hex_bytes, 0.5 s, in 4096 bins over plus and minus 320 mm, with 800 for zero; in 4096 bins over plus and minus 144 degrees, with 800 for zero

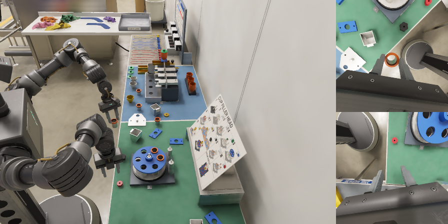R -225 850 601, 0 100 -1, 93 0 37, 48. L -288 879 982, 16 97 -21, -80 0 -60, 39. Base. Camera 1869, 2 64 77, 100 -3 0

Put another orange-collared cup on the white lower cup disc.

8008008008008008008FE8098008037FF803807BD6A567B472F
